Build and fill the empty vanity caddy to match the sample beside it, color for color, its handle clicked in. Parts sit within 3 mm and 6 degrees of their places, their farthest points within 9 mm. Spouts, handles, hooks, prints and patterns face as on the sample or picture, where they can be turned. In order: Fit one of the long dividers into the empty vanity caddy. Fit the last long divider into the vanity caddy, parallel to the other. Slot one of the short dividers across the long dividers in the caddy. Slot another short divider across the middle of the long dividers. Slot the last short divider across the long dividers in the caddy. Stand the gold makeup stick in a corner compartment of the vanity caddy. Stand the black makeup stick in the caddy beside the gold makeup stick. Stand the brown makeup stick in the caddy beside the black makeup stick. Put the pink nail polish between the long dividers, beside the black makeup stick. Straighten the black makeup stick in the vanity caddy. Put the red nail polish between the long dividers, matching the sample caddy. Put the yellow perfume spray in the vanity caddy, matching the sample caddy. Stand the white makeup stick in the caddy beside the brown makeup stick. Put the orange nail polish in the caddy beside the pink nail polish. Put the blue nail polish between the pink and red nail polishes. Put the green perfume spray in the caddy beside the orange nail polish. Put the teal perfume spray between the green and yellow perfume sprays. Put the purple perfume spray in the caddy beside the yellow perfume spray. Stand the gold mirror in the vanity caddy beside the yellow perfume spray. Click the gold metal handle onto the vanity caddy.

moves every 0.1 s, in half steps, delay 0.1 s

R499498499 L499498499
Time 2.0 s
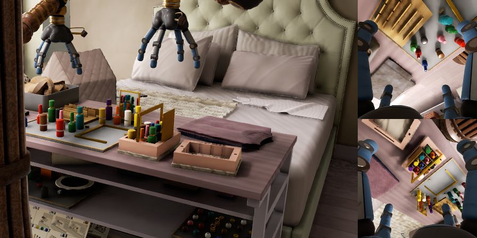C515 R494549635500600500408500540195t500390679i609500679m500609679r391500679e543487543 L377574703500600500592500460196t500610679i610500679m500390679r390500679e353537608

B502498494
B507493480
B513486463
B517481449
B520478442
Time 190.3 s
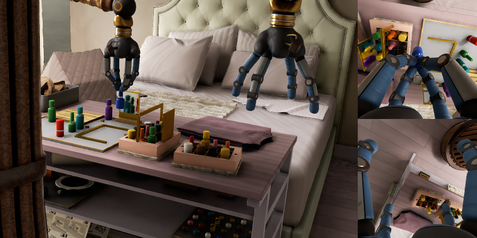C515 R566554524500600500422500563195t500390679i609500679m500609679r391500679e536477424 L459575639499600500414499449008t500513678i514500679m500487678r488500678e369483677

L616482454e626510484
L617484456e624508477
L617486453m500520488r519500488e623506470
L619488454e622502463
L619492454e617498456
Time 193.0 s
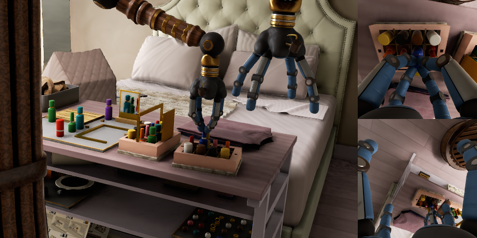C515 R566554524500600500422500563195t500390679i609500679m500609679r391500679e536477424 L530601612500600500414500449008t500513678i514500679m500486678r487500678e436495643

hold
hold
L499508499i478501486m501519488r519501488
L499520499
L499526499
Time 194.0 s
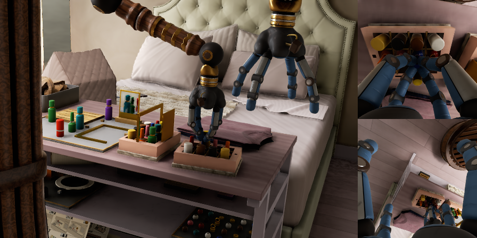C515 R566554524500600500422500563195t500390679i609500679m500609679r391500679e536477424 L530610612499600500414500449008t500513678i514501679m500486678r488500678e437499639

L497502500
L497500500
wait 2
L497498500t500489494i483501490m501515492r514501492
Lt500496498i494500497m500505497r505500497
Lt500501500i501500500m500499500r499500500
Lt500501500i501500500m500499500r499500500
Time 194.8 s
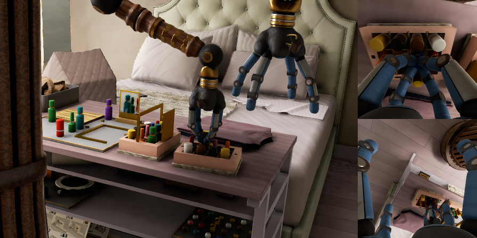C515 R566554524500600500422500563195t500390679i609500679m500609679r391500679e536477424 L530611612500600500414500449010t500514679i515501679m500485679r486500678e437500638

L497496500t500502500i502500500m500498500r498500500
L497494500t500502499i502500499m500498499r498500499
L497484500t500506499i505500499m500494499r494500499
L497470500t500511500i511500500m500489500r488500500e503484511
L497450500t500513501i513500501m500487501r486500501e501476518
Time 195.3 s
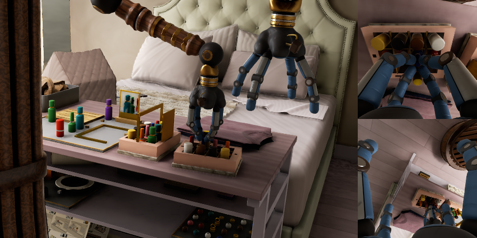C515 R566554524500600500422500563195t500390679i609500679m500609679r391500679e536477424 L530608612500600500414500449022t500521678i521501678m500480678r481500677e436498640

L494436500e499474524
L487436504e492476528
L475444511m500497500e482480533
L449454528i501499500e456486547
L424462545r499500500e432490560
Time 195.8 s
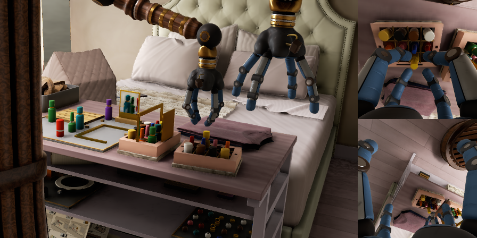C515 R566554524500600500422500563195t500390679i609500679m500609679r391500679e536477424 L524592615500600501414501449041t500531679i531500679m500470679r470500679e430492651

L403474555e411496564
L390482563e400496561
L386490564e394496555
L384494565e394494550
L386496564e391490544
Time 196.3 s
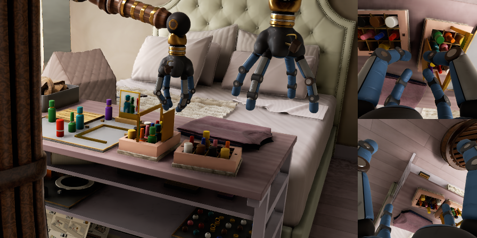C515 R565554524500600500422500563195t500390679i609500679m500609679r391500679e536477424 L496588632501600500414501449042t500531679i531500679m500469679r469500679e400491668

L386498564e391488536
L384502565e390486529
L386504567e390482523
L386504567e390480517
L386506564e391478510
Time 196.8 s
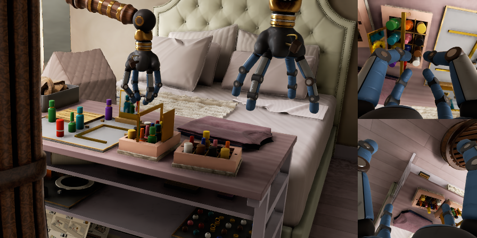C515 R566554524500600500422500563195t500390679i609500679m500609679r391500679e536477424 L465588650501600500414501449042t500531679i531500679m500469679r469500679e368487675

L386508564e394474505
L387508565e397472499
L388510564e401472495
L388510564e405470490
L386510564e407468486
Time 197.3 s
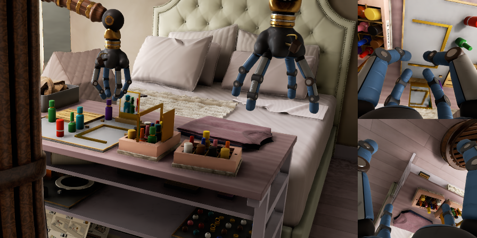C515 R566554524500600500422500563195t500390679i609500679m500609679r391500679e536477424 L435591668500600500414500449042t500531679i531500679m500469679r469500679e339479674

L387512563e414468482
L388512564500500500500e419468479
L388514564e425472476
L388516564e432474475
L390516563e441476475
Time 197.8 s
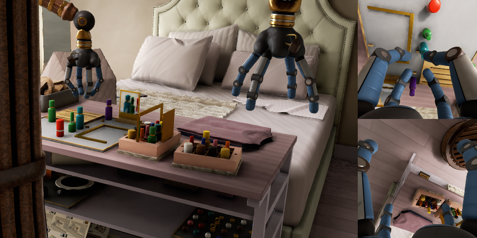C515 R565554524500600500422500563195t500390679i609500679m500609679r391500679e536477424 L404595685501600500414500450042t500531679i531500679m500469679r469500679e316471668

L391516561e449482475
L398518557e456486476
L410518551e466490480
L424518543e476496485
L439518533e484502487
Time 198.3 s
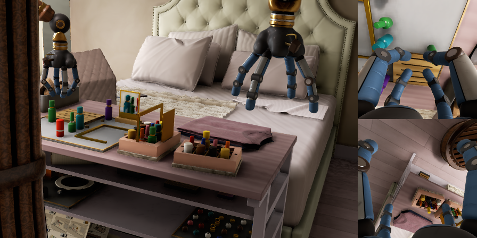C515 R565554524500600500422500563195t500390679i609500679m500609679r391500679e536477424 L378600700501600500414500450042t500531679i531500679m500469679r469500679e304467661

L452516526e491504492
L469514517
L483512509
L493506501
hold
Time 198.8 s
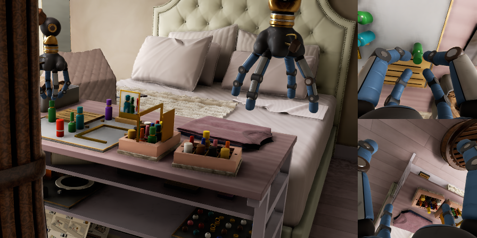C515 R565554524500600500422500563195t500390679i609500679m500609679r391500679e536477424 L370604705500600500414500450042t500531679i531500679m500469679r469500679e302469659

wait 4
L501500499
hold
hold
hold
L499512499t500495500i494500500m500505500r504500500
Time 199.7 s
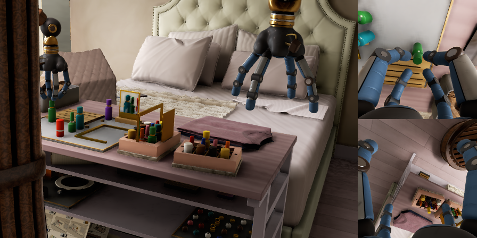C515 R565554524500600500422500563195t500390679i609500679m500609679r391500679e536477424 L371604705500600500414500449042t500531679i531500679m500469679r469500679e302469659

L499524499
L500530497t500495500r504500500
L499528499t500495500i494500499m500505500r505500500
L500520497t500495500i494500499m500505500
L499512499t500495500i494500500m500505500r505500500
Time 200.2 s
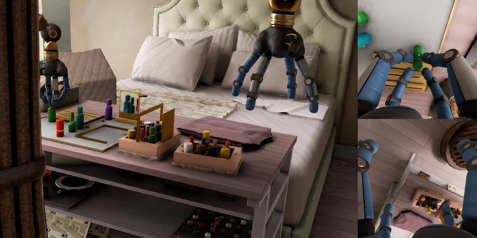C515 R565554524500600500422500563195t500390679i609500679m500609679r391500679e536477424 L371611705500600500414500449029t500524679i524500679m500475679r474500679e304474659

Lt500495500i495500500m500505500r505500500
Lt500495500i495500500m500505500r505500500
Lt500495500i494500500m500505500r505500500
Lt500498499i498500499m500502499r501500499
Lt500493496i491501495m500510495r509500495
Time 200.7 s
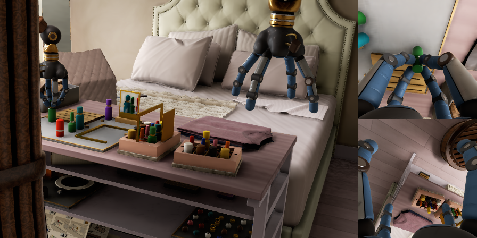C515 R565554524500600500422500563195t500390679i609500679m500609679r391500679e536477424 L371611705500600500414500449020t500518680i519500680m500480680r479500680e305474659

Lt500488492i483501489m500518489r517500490
Lt500484491i477501486m500523486r522500487
L499496499t500485491
L499492499i479501487m501522487
L500480497
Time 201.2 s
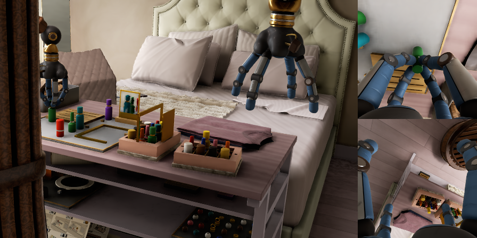C515 R565554524500600500422500563195t500390679i609500679m500609679r391500679e536477424 L371611705500600500414500449017t500517679i517500679m499481679r481500678e304474659

L500468497e496476507
L499450499e490464507
L501434499e486456506
L514432491e492458509
L535438482
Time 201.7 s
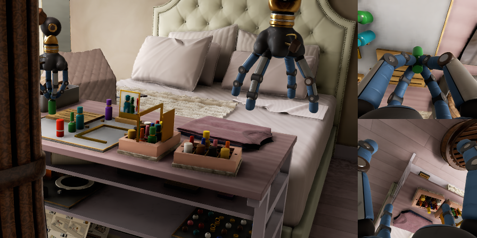C515 R565554524500600500422500563195t500390679i609500679m500609679r391500679e536477424 L371599704500600500414500449017t500517678i517500678m500481679r481500678e301464660

L565444466
L590448454
L605452449e548492537
L612458445e561498541
L616462443e569506541
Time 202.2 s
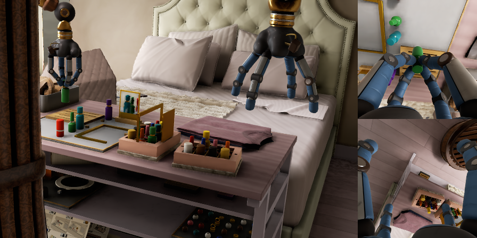C515 R565554524500600500422500563195t500390679i609500679m500609679r391500679e536477424 L393585694500600501414500449017t500517678i517500678m500481679r481500678e310461667

L616468440e576514539
L616470440e584516538
L616472440e592520535
L617474442e598520532
L617478442e605524528
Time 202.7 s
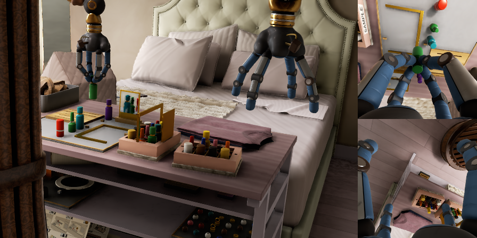C515 R566554524500600500422500563195t500390679i609500679m500609679r391500679e536477424 L426577678500600500414500449017t500517678i517500678m500481679r481500678e333465677

L617478442e610518525
L616480440e615520518
L616480440e619520511
L616482440e619518505
L617484442e623516498
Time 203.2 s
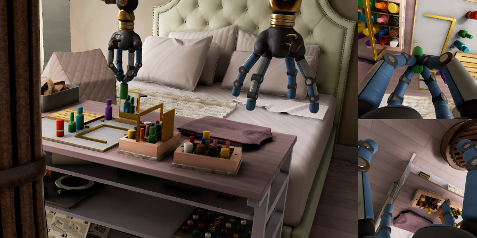C515 R566554524500600500422500563195t500390679i609500679m500609679r391500679e536477424 L459571662499600500414500449017t500517678i517500678m500481679r481500678e365470682

L617484442e624512491
L617484442e624512483
L614488442e624512474
L614490442e623508467
L614490442e622506460
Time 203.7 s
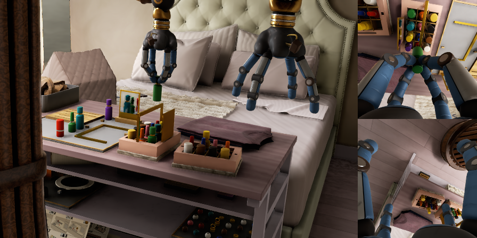C515 R566554524500600500422500563195t500390679i609500679m500609679r391500679e536477424 L492568646499600500414499449017t500517678i517500678m500481679r481500678e399472677

L617492442e621504452
L617496442e619504443
L616498443r520499488e617502433
L616500443e614500425
L612506445e609502416
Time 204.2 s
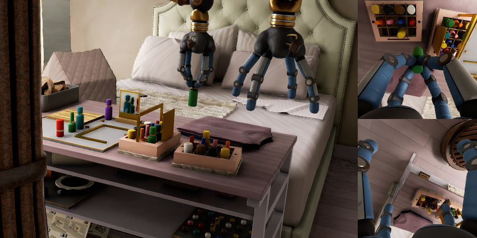C515 R566554524500600500422500563195t500390679i609500679m500609679r391500679e536477424 L525567630499600500414499449017t500517678i517500678m500481679r481500678e432473660

L603512447e600506411
L589518456e589508411
L573528466e570510415
L547540479
L523552491
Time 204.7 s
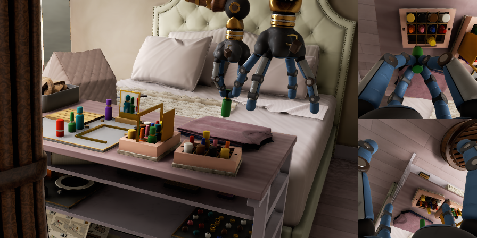C515 R566554523500600500422500563195t500390679i609500679m500609679r391500679e536477424 L551573618499600500414499449017t500517678i517499678m500481679r481500678e453475638

L506570500
L499580504
L496574504
L496560504e513524459
L494542503m502523486r520499489
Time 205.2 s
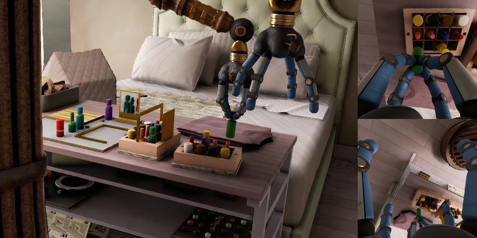C515 R566554524500600500422500563195t500390679i609500679m500609679r391500679e536477424 L553593617499600500414499449017t500517678i517500678m500481679r481500678e456484626

L496524501
hold
L496500501
hold
hold
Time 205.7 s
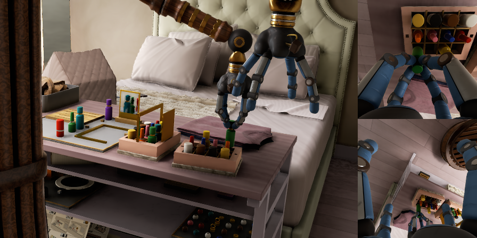C515 R566554524500600500422500563195t500390679i609500679m500609679r391500679e536477424 L553598617500600500414500449017t500517678i517500678m500481679r481500678e457486624

hold
hold
L493496499
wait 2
L494496500
hold
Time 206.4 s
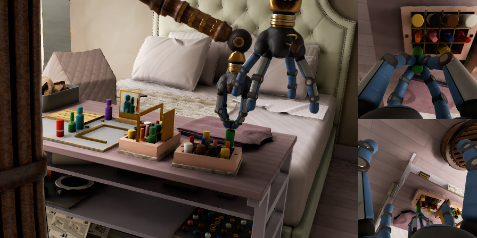C515 R566554524500600500422500563195t500390679i609500679m500609679r391500679e536477424 L553598617500600500414500449017t500517678i517500678m500481679r481500678e456486625

hold
L496512499
L496526499
L496534499
L497534500
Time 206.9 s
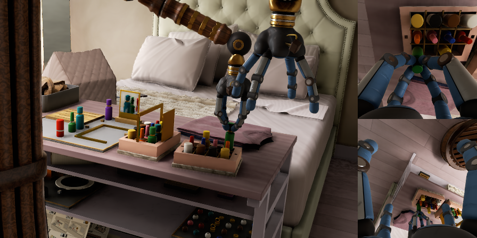C515 R566554524500600500422500563195t500390679i609500679m500609679r391500679e536477424 L553602617500600500414500450017t500517678i517500678m500481679r481500678e457488621

L496532499
L496524499
L496514499
L493508499
L493504501
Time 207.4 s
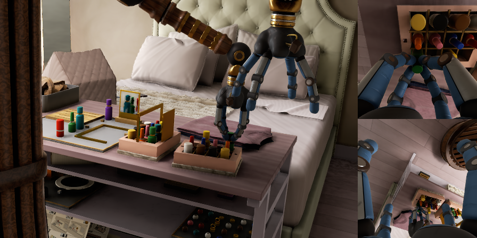C515 R566554524500600500422500563195t500390679i609500679m500609679r391500679e536477424 L553609617500600500414500449017t500517678i517500678m500481679r481500678e459491613

L494502500
hold
hold
hold
hold
hold
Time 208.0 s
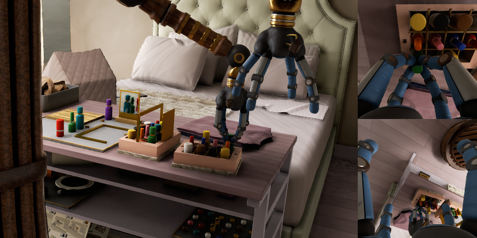C515 R566554524500600500422500563195t500390679i609500679m500609679r391500679e536477424 L553610617500600500414500449017t500517678i517500678m500481679r481500678e460492611

L492494497
hold
L492496500
Lt500486492i479500487m501523486r519500489
hold
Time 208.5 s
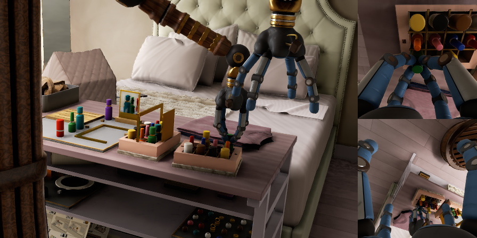C515 R566554524500600500422500563195t500390679i609500679m500609679r391500679e536477424 L553610617500600500414500449017t500517678i517500678m500481679r481500678e459492613

Lt500489494i484500491m500518490r515500492
Lt500496498i494500497m500506497r505500497
L496498499t500501500i501500500m500499500r499500500
L494496500t500501500i501500500
L493496499t500502500i502500500m500498500r499500500
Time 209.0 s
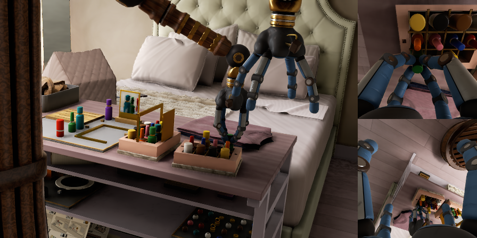C515 R566554524500600500422500563195t500390679i609500679m500609679r391500679e536477424 L553610617500600500414500450021t500519679i519500679m500479679r479500679e459492612

L494496500t500502500i502500500m500498500r498500500
L496492499t500506499i506500499m500495499r494500499
L493482499t500511500i511500500m500490500r489500500
L492470500t500509500m500492500r491500500
L489454503r495500501
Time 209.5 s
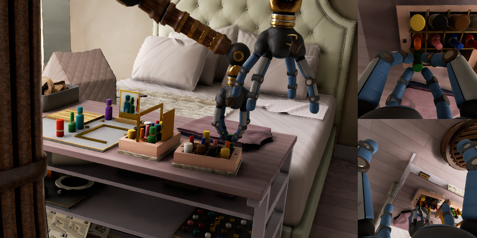C515 R566554524500600500422500563195t500390679i609500679m500609679r391500679e536477424 L552607617500600500414500449038t500529679i528500679m500471679r470500678e458491617

L483444506e486474557
L462446516e472474576
L441452526
L419458536
L405464544e421492594
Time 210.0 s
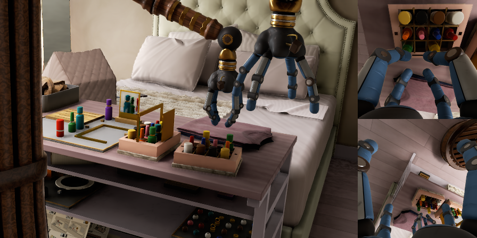C515 R566554524500600500422500563195t500390679i609500679m500609679r391500679e536477424 L541594622501600501414501450041t500530679i531500679m500470679r469500679e444486642

L393472548e414492589
L387476551e407492582
L381480554e401494574
L380484555e398494565
L380488555e396494557
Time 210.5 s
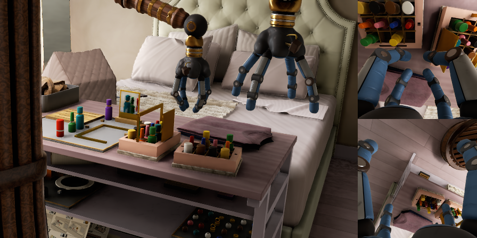C515 R566554524500600500422500563195t500390679i609500679m500609679r391500679e536477424 L511588636501600501414501450041t500530679i531500679m500470679r469500679e415483666

L381492554e394492550
L381494557e395490543
L381496557e394488536
L380498555e393484529
L380500555e391482522
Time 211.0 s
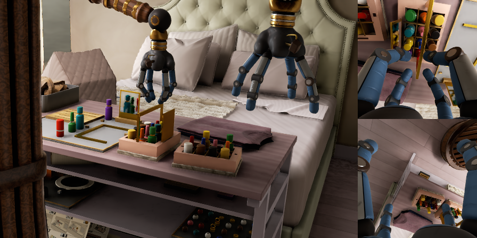C515 R566554524500600500422500563195t500390679i609500679m500609679r391500679e536477424 L479587651501600500414501450041t500530679i531500679m500470679r469500679e383480677

L380502555e391482516
L381504554e394480510
L381506554e397478505
L381508554e398478497
L383512553e401478492
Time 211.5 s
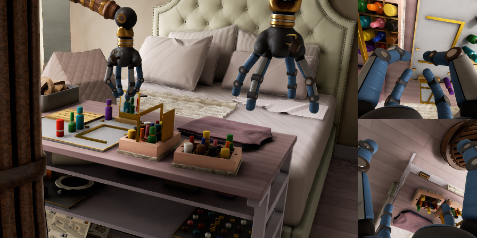C515 R566554524500600500422500563195t500390679i609500679m500609679r391500679e536477424 L446588666501600500414501450041t500530679i531500679m500470679r469500679e352474679

L383514555e405476488
L386520553e412480483
L390524551e421484480
L400526544e433490479
L414528538e449494480
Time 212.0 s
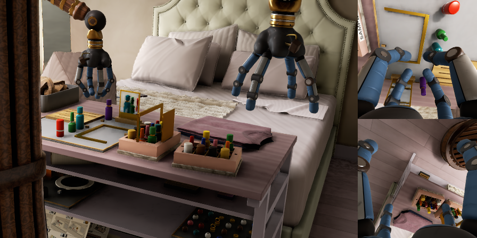C515 R565554524500600500422500563195t500390679i609500679m500609679r391500679e536477424 L416594680501600500414500450041t500530679i531500679m500470679r469500679e327469674

L434532530
L451534521
L468532513
L486524506
L494516500
